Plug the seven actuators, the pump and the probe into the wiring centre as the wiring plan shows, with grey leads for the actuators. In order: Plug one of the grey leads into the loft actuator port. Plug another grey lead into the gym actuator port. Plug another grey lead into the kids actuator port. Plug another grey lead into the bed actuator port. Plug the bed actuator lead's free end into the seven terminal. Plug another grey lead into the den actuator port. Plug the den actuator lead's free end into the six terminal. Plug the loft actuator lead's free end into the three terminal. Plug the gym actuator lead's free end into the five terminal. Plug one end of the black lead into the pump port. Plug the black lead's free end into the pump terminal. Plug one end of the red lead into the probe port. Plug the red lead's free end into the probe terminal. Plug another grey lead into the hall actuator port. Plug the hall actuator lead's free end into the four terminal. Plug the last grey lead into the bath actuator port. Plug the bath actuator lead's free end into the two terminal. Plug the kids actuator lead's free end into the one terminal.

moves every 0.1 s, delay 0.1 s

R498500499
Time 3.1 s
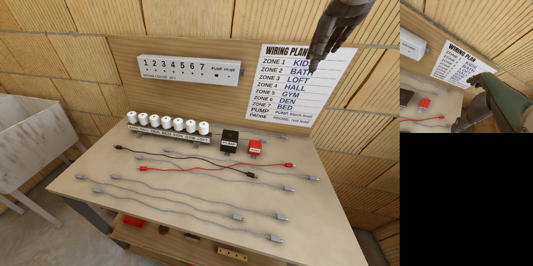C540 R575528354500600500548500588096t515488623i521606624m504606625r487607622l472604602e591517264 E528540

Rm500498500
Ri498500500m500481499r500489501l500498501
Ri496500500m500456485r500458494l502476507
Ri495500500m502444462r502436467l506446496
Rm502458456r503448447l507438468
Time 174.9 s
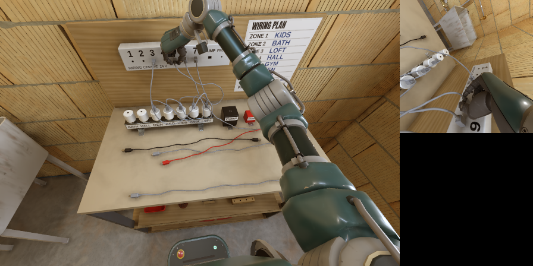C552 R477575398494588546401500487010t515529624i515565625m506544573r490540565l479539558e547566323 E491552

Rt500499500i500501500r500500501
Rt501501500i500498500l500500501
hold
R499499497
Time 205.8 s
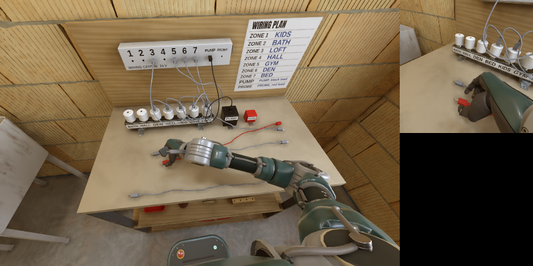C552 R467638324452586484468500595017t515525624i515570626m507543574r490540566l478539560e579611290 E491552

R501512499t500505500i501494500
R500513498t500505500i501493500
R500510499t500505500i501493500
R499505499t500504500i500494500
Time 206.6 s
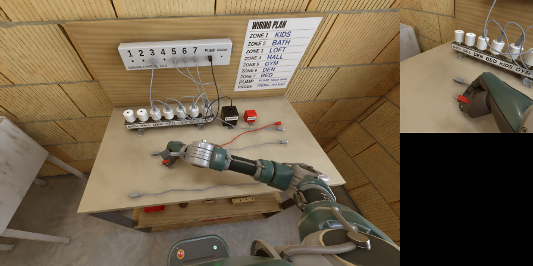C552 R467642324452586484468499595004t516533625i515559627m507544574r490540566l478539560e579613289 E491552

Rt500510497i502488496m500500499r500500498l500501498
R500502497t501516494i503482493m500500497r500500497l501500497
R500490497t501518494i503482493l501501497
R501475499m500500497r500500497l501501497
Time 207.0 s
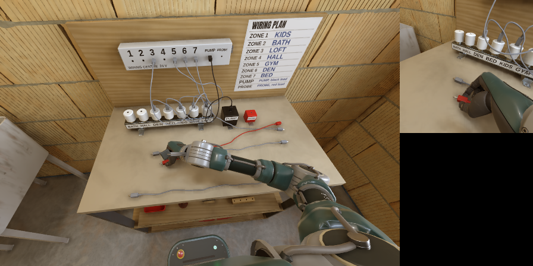C552 R468642324453587484468500595002t516534624i516558626m507544572r490540564l479539558e579612289 E491552

R507461502503499502500t501513496i503485495m500500497r500500497
R516459505506497504500t500509498i502489497m500500497l500500498
R529473509509494507500t500507498i501491497m500500497r500500497l500500498e541475490
R539489512512492509500m500500497l500500498e553471477
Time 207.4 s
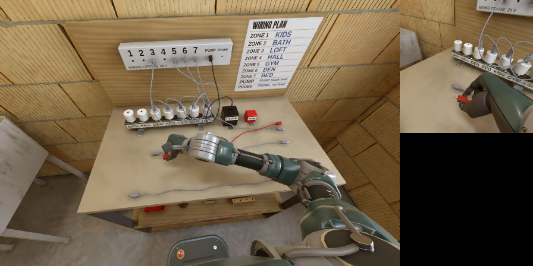C552 R472628326450586487465493594002t516533625i516557626m507544568r490540561l479540555e588605290 E491552

R547497511515491507500t501509497m500500497r500501498l500501498e555467470
R549498508516491504500t501511497i502490497m500500497r500501498e550463470
R548496505517492500500t501513496i502488496m500501498l500501499e544459472
R548496503517493497500t500509498i501492498r499501498l500501499
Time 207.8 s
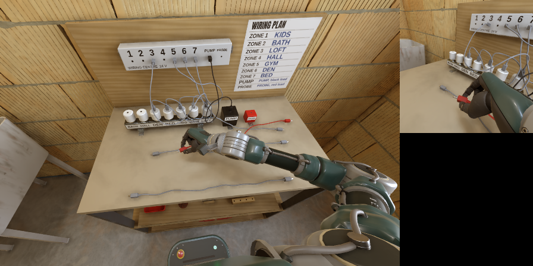C552 R491626331444583498455471585003t515533625i516557626m507544565r490541558l479541553e608591278 E491552

R546494500517493494500t501508498
R545494499517493493500r500501500
R544493499517494492500m500500501l500499501
R543494499517494492500
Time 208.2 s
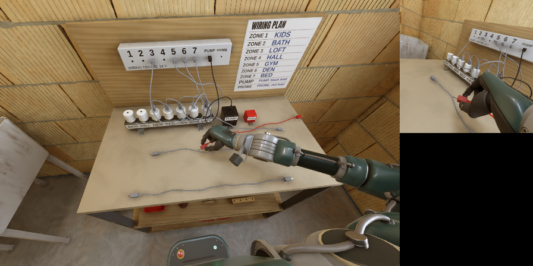C552 R514623332452586517443455569003t516533625i516558627m507545564r490542557l478542552e619573267 E491552

R540494500516494491500
R538494503516494490500
R536494505516494490500
R534494507515494490500
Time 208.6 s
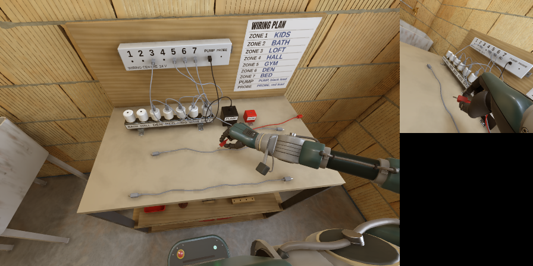C552 R529621334460586531432449553003t516533625i516558627m507545565r490542558l478541553e624560258 E491552

R531494511515494490500
R528494513515494489500
R526494516515494488500
R523494518514493488500
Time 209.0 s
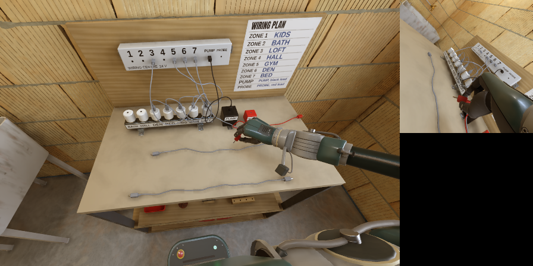C552 R542619339469583546421451536003t516533625i516558627m507545565r490542558l478541553e624553255 E491552

R521494521514493488500
R519494523514494488500
R517493526514494488500
R515493527513494487500
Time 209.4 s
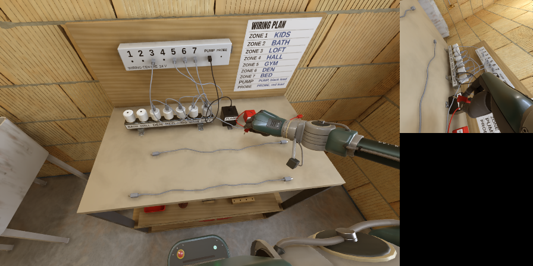C552 R552616349478577560410460518003t516533625i516558627m507545565r490542558l478541553e624554256 E491552

R513493529513494487500
R512494529513494486500
R512494530513494486500e496527508
R513494530513494486500e495527510
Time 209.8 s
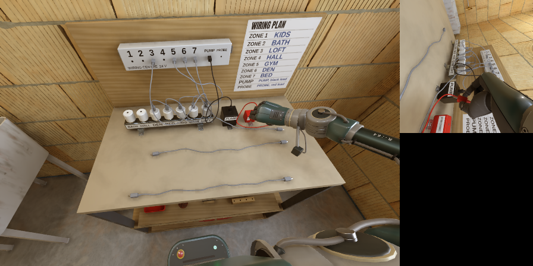C552 R559613364487566574402479502003t516533625i516558627m507545565r490542558l478541553e623562260 E491552

R514497529513494487500
R511496530513494487500
R508508528510495490500
R505518527507497493500
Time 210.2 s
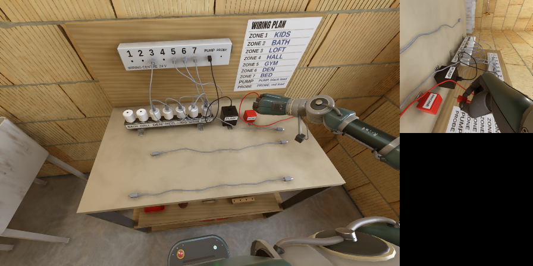C552 R565613377491555583400496491003t516533625i516558627m507545565r490542558l478541553e620572265 E491552

R501524521504498496500
R498521514
R498513506
R499504501
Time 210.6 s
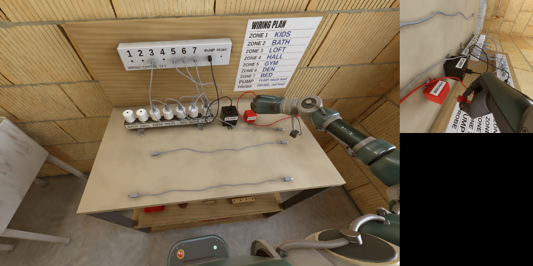C552 R565621384491553584401500489003t516533625i516558627m507545565r490542558l478541553e615581270 E491552

hold
hold
R498502498502500501500
R498504498504500503500
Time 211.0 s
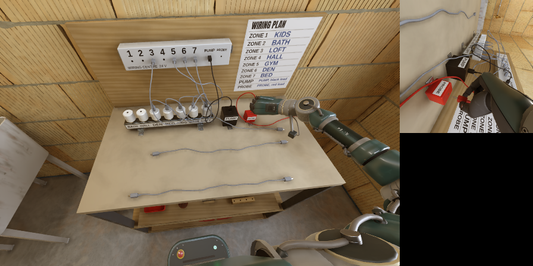C552 R565622384491552585401500489003t516533625i516558627m507545565r490542558l478541553e615582270 E491552

R499507498504500504500
R500507498504500503500
R499507498
R499505499
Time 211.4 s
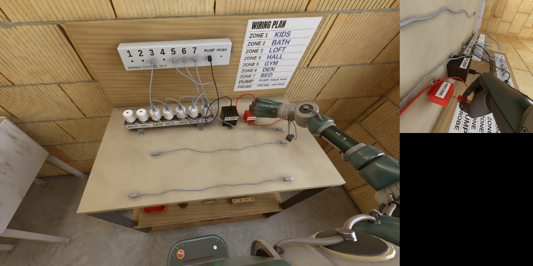C552 R565624383488547587401496489003t516533625i516558627m507545565r490542558l478541553e614586268 E491552

R499505500
R500505500
R501504499
Rt502508498i501490497
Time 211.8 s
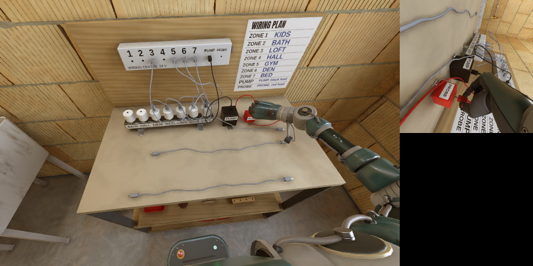C552 R565627384488547588401496489003t515533625i516558627m507545565r490542558l478541553e614588268 E491552

Rt503510497i502488496m500500499l501501499
Rt502511497i502487495r499501499
Rt503515495i503483493
R500505500t503523492i504476490
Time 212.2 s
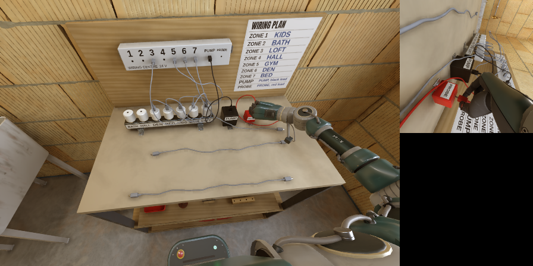C552 R565627384488547588401496489002t516534625i516557626m507545564r490543557l479542552e614588268 E491552

R502509500t504528489i506472487
R503512501m500500499r500500499l500500499
R503514501499501500500t504525489i505471486
R503513501
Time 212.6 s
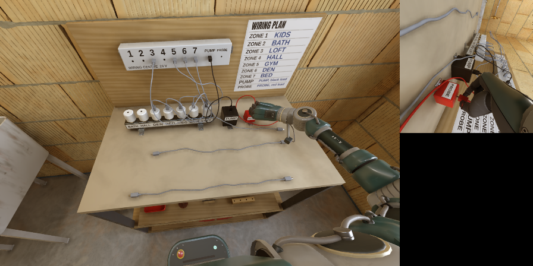C552 R566628385488546588401495489001t514536624i516559626m507545564r490543557l478542551e613590269 E491552

hold
R502509502
Rt505521491
hold
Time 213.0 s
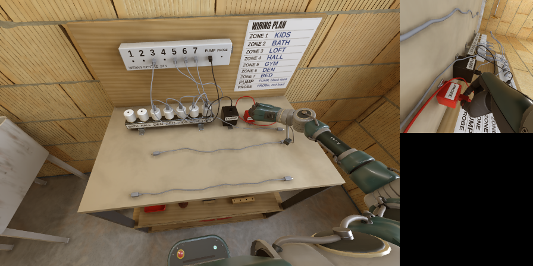C552 R566629385488546588401495489000t515538623i515560627m507545563r490543556l478542551e613590269 E491552

R502508502
R501510502
hold
hold
R501505501t503518493i505475490
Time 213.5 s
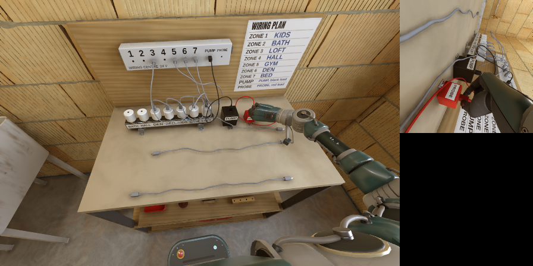C552 R566630385488546588401495489000t514538623i515560627m507545563r490543556l478542551e613591270 E491552

R500501499t501506498i501491498
R499500499499500499500t500499500i500501500
Rt500499500i500501500
Rt500498500i500501499
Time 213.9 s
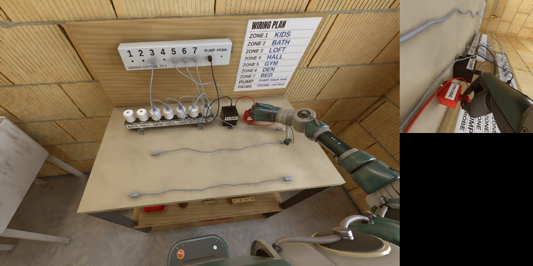C552 R566629384488547588401495489002t514537623i515563627m507545563r490543556l478542551e613589268 E491552

R499500499t500497500i500501499
Rt500493500i499505499m500500502r500499501l500499501
Rt501491501i500507499m500499505r500498504
Rt501493501i500505499m500499504r500499504l501498505
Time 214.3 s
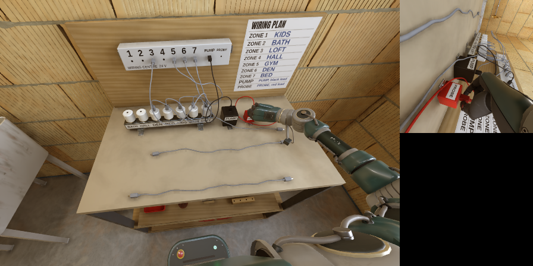C552 R566630384489547587401495489008t514532623i515566626m507545564r490542557l478541551e613589268 E491552

Ri500501500m500498505r500499507l501499504
R499495495t500496501i500501500m499498504l501498504
R501487486t500497500m499499504r500499505l500499504
R505480478500502500500i500500499r500500502l500500504
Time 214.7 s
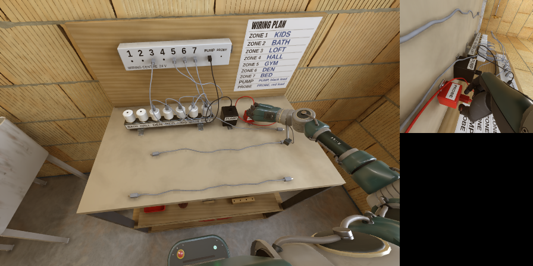C552 R566629382489547587401495489015t515526625i515570626m506542570r490541564l479539556e615587266 E491552

R512479475499507500500m500500502r500500502
R517483478498511500500i500499500m500501502
R520491486498515501500
R521498492498517501500
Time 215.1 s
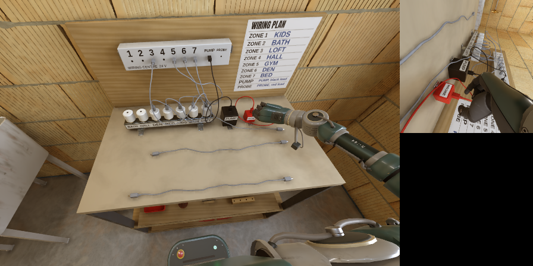C552 R572621374498549587400495501017t515524624i515570625m506543573r490540566l478539560e622573258 E491552

R523501496498518501500m500501501
R522500498498517501500
R519500501498515501500
R515500504498513500500
